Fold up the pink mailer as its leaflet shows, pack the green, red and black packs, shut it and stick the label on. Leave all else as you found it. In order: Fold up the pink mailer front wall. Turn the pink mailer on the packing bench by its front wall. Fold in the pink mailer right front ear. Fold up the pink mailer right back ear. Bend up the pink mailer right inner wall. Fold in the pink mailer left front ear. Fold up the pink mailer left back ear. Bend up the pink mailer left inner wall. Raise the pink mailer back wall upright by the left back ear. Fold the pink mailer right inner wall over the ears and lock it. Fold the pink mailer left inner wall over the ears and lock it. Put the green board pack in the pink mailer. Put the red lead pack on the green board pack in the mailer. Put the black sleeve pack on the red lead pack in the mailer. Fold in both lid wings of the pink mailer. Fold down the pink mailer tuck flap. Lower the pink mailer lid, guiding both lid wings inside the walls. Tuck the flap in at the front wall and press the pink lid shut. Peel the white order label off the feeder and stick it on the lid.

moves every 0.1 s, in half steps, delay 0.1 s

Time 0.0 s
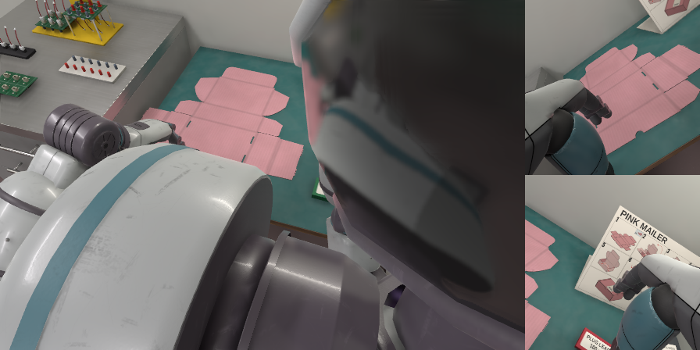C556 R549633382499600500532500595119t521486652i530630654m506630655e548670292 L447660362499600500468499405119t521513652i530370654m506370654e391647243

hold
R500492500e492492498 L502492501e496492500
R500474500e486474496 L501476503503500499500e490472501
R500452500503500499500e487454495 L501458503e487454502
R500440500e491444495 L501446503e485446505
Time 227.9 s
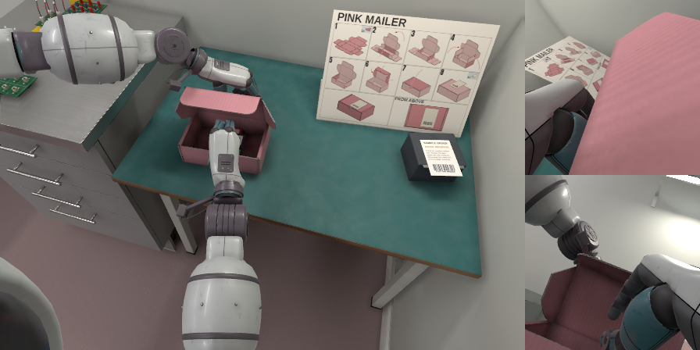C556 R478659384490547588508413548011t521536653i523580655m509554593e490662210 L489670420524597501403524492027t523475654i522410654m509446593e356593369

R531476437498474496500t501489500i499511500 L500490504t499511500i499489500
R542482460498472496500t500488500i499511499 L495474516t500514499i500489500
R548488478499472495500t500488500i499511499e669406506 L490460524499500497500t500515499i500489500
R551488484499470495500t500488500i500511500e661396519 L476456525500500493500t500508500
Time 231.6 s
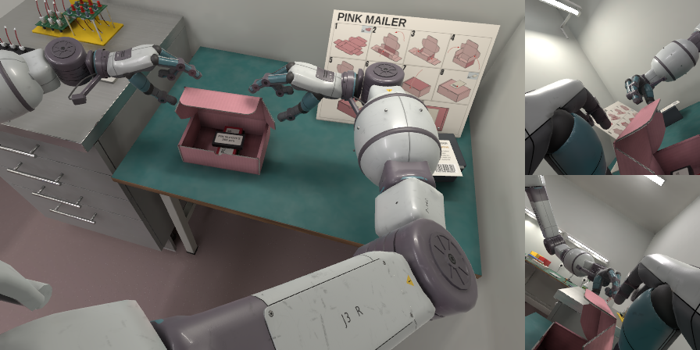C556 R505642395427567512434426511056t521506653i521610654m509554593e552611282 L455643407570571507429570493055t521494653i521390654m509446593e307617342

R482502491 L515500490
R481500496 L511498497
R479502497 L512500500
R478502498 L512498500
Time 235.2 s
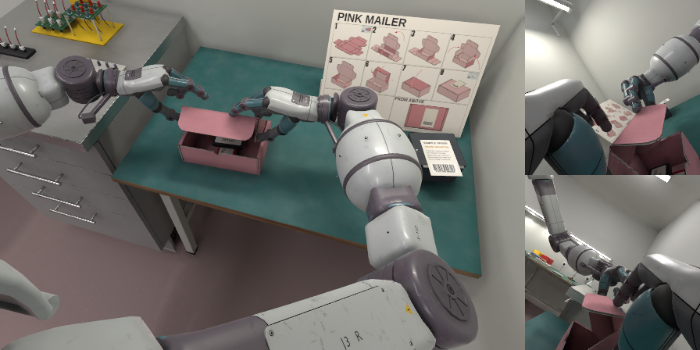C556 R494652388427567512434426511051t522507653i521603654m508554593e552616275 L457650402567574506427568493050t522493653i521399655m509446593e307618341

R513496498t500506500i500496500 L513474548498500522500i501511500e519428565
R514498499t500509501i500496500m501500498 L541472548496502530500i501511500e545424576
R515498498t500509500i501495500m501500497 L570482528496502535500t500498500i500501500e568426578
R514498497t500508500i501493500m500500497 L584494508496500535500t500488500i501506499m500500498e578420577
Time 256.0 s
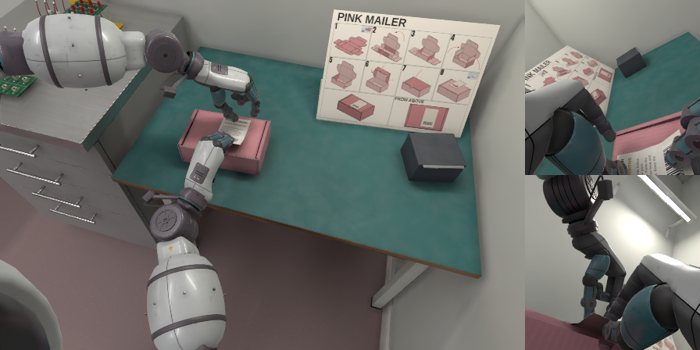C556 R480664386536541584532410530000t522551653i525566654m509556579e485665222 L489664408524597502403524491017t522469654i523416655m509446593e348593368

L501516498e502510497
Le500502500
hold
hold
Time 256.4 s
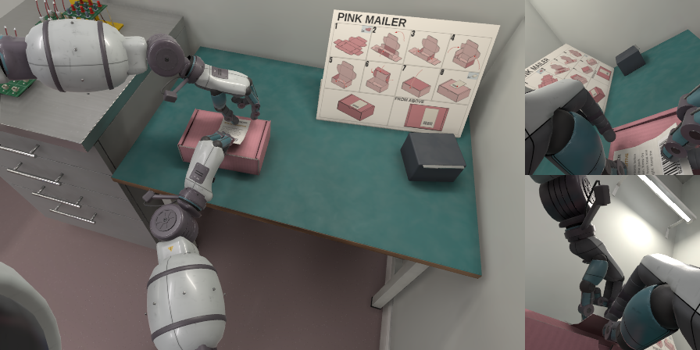C556 R480665385536541584532410530000t522550653i525566654m509556579e484665222 L489666408524597502403524491017t522468654i523416655m509446593e349594368

Rt502505498i500495498 L500506500t500500499
Rt501502499i500498499
R500498500t500499500i500501500 L500508500
R502496501
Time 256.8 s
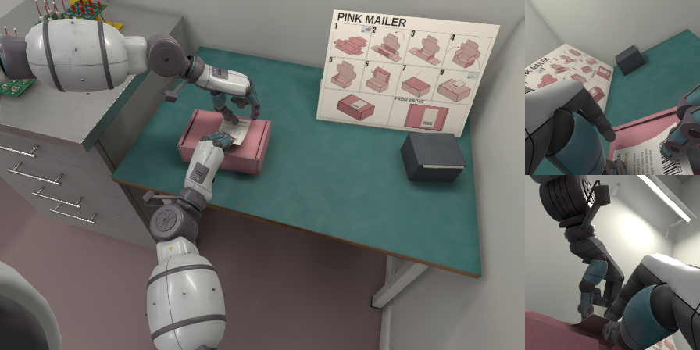C556 R480665385536541584532410530000t522550652i525567654m509556579e484665222 L489666408524597502403524491016t522468653i523416655m509446593e349594368

R503494502t500499500i500501500
R503494502t500499500i500501500 Lt499501501
R502494504t500497500i500503500
R502494504t499492500i499507500m500499504 Lt499502501
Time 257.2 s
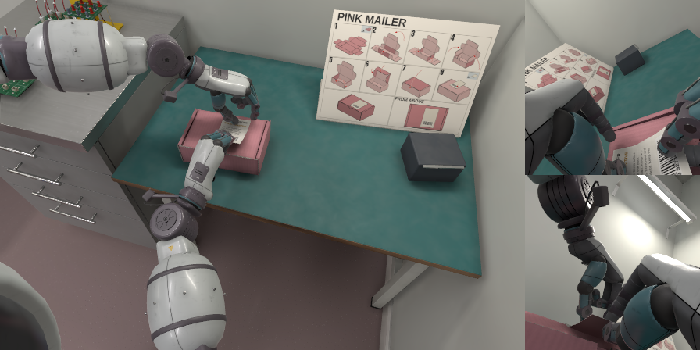C556 R480664386536541584532410530000t522548653i525568654m509556579e484665222 L489666408524597502403524491016t522467653i523416655m509446593e349594368

R502494504t499486500i498511500m500498508 L502506501
R503494502t500482500i498512500m500498509
R501492498t500480499i498512500m500500505
R500494493t500480499i498510500m500500503
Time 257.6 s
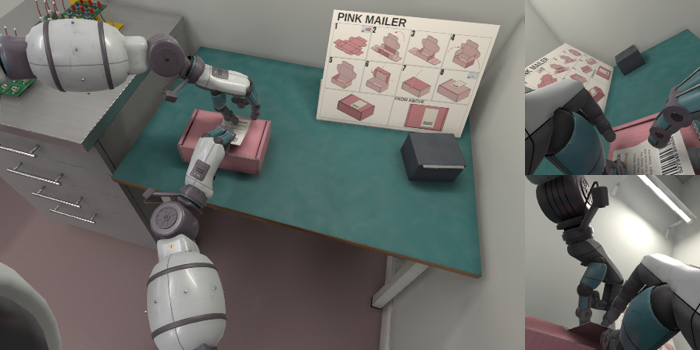C556 R481662386536541584532410530010t522536652i523580654m509554587e485665223 L489666408524597502403524491017t522468653i523416655m509446593e349594368

R497498489t500482499m500499504
R500500488t499485500m500499504
R498500487t498486501i500501500m500500503 Lt498503501
R500500488t497487502m500501502
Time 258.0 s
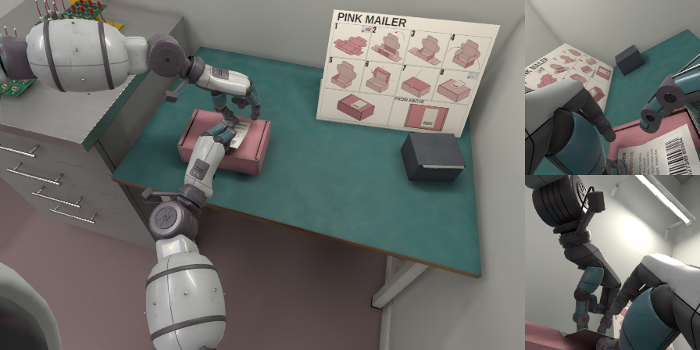C556 R480660384536541584532410530023t524527651i522588654m509553591e484665221 L490666407524597502403524491015t522467653i523416655m509446593e349594368

R499500490t496489502 Lt498504501
R498502487t496491502
R495502481
R493502473t496494501 Lt497504500
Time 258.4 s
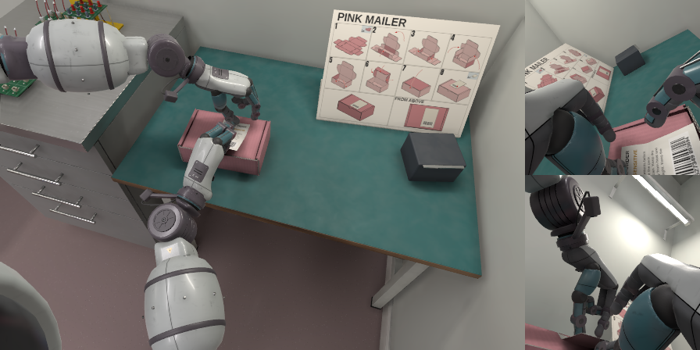C556 R480659382536540584532410529027t523523653i522588654m509554593e485665218 L490666407524597502403524491015t522467653i523416655m509446593e349594368

R494500466t496494501 Lt497505500
R498494464t496495500
R510480460t497497500
R522464455t499502500
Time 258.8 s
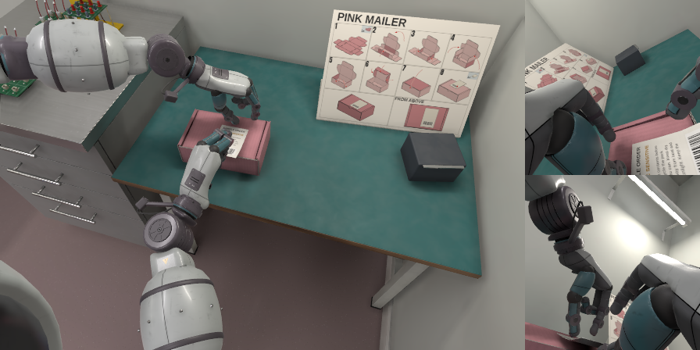C556 R479658375536541584532410530032t519519654i522588654m509554593e486663211 L490666407524597502403524491016t521468653i523416655m509446593e349594368

R530458450t500504500 Lt499504501
R528458449t501505500
R528460449t501506500
R525462454t501505500
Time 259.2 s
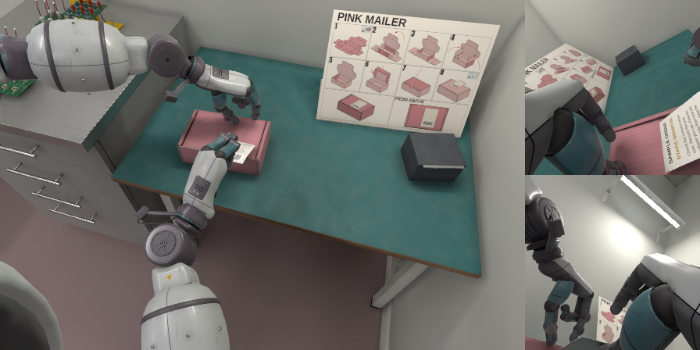C556 R485649365536541584532410530028t519523654i522588654m509554593e490659200 L490666408524597502403524491017t521468653i523416655m509446593e349594368

R517476471t501505499
hold
Rt502503499 Lt499504501
R499502502500500500500
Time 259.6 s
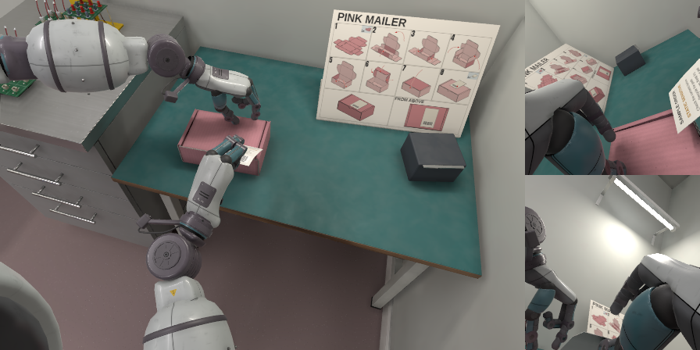C556 R488645360536541584532410530022t520529653i522588654m509554593e492657196 L490666408524597502403524491017t521468653i523416655m509446593e349594368

hold
Rt501499500 Lt499504500
Rt501499501
Rt500499501
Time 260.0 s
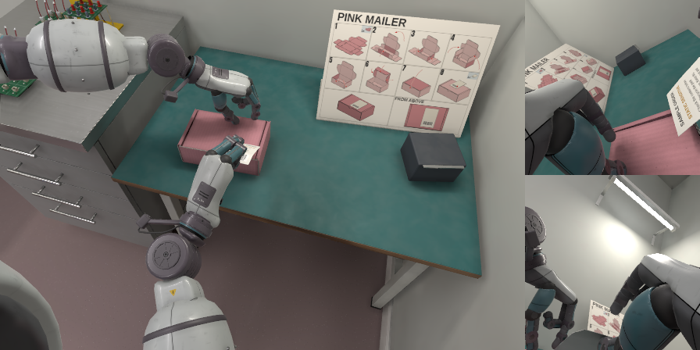C556 R488645360536541584532410530021t522529653i522588654m509554593e492657196 L490666408524597502403524491017t521468653i523416655m509446593e349594368

Rt500499501
hold
hold
hold
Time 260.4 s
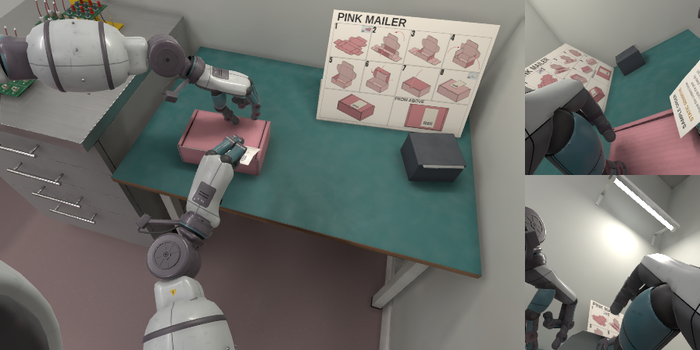C556 R488645360536541584532410530023t522528654i522588654m509554593e492657196 L490666408524597502403524491017t521468653i523416655m509446593e349594368

hold
Rt499499499
hold
Lt500504501
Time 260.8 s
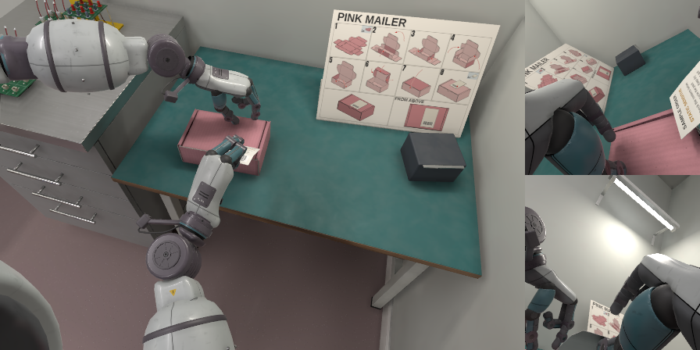C556 R488645360536541584532410530023t522528653i522588654m509554593e492657196 L490666408524597502403524491017t521468653i523416655m509446593e349594368

hold
hold
Rt500501500
R498502511 L498496499
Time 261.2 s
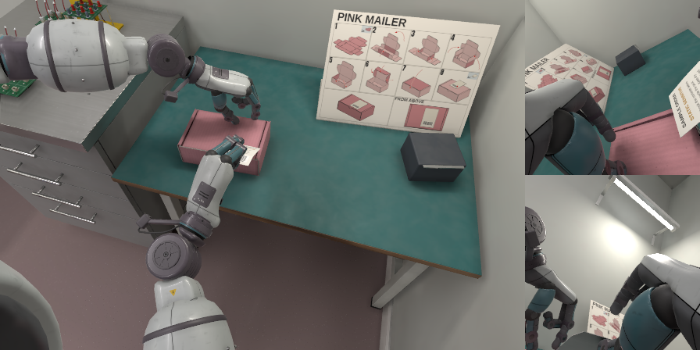C556 R488645360536541584532410530024t521527653i522588654m509554593e492657196 L490666408524597502403524491017t521468653i523416655m509446593e349594368

R494502529500498500500 L498472499
R490502548500496500500 L498448499
R488502556500496500500 L499434502t500498500e488462512
R487506553500496500500 L498446499t500497499e492468509
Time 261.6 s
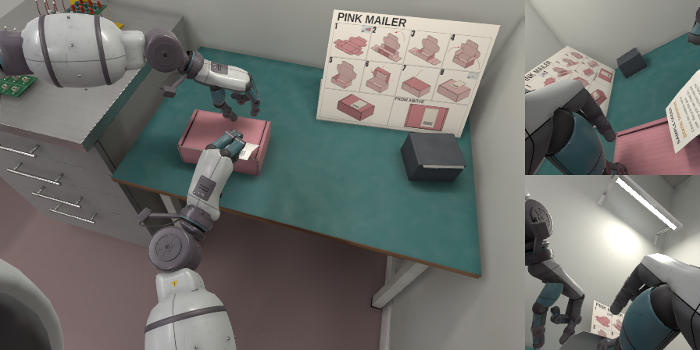C556 R486646367535541585531410530023t521528653i522588654m509554593e491660204 L489659408524597503403524491020t521472654i523416655m509446593e347589370

R488506551500494500500 L498470499e495482504
R490506552t500500501 Le499496502
R491506550500496500500 Lt500499500
R491506546
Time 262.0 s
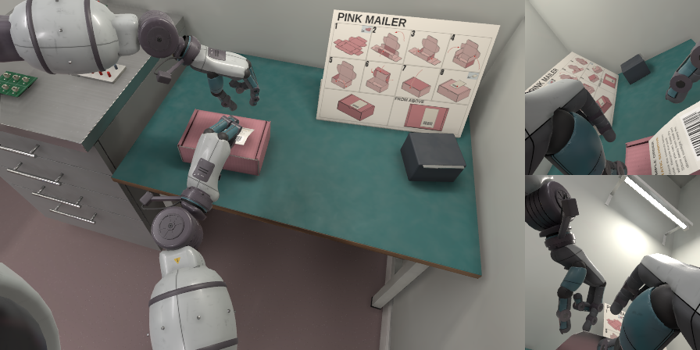C556 R484647378532540586530410531023t521528653i522588654m509554593e490663215 L489654407524597503403524491017t521469653i523416655m509446593e346587370

R491506539500498500500
R492506533 L501500498
R496508530
R498506527
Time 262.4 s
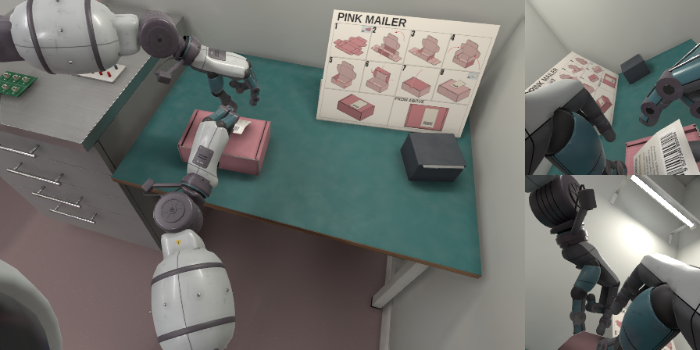C556 R482648386532540586530410531023t521528654i522588654m509554593e488664222 L489653407524597502403524491017t521468653i523416655m509446593e346587370

R498504515t500500499
hold
hold
hold
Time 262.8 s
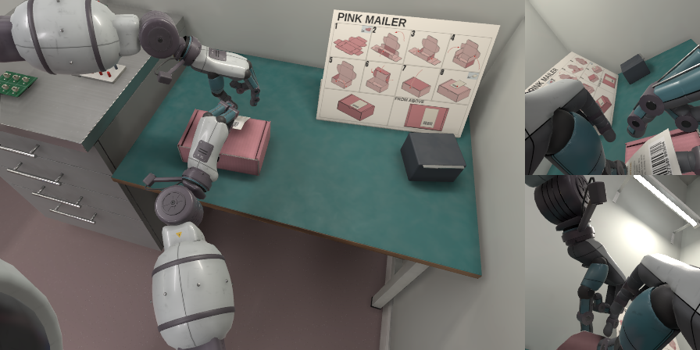C556 R482649389531540586530410531023t521528653i522588654m509554593e488664224 L489654407524597502403524491017t521468653i523416655m509446593e346587370

hold
hold
hold
R498510499
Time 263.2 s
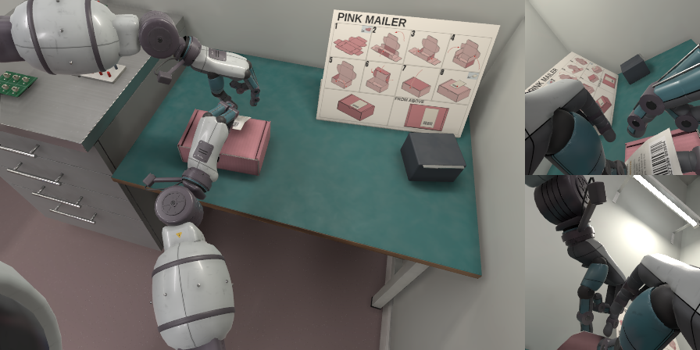C556 R482649389531540586530410531023t521528653i522588654m509554593e488664224 L489654407524597502403524491017t521468653i523416655m509446593e346587370

R499520497
R499524495
R500522493
R500522493
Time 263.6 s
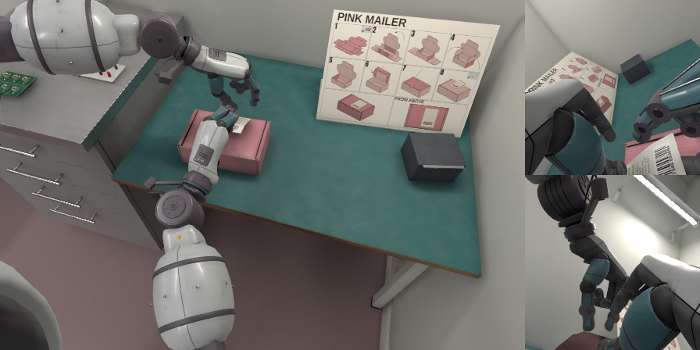C556 R482652388531540586530410531023t521528653i522588654m509554593e488664223 L489654407524597502403524491017t521468653i523416655m509446593e346587370

R500522493 L500504500
R499522495t500500501 L499518502
R498522496 L501534503
R499520497 L501544503
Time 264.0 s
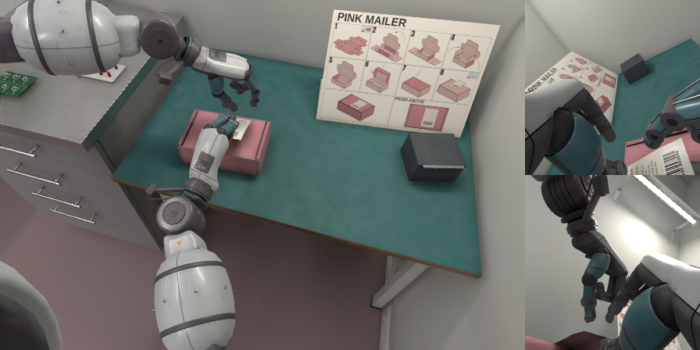C556 R482657387531540586530410531023t521527653i522588654m509554593e489664222 L489656407524597502403524491017t521468653i523416655m509446593e347589370

R499518497 L501542503
L502534501
L502526501e507510497
R500500500 L499520502e504506498
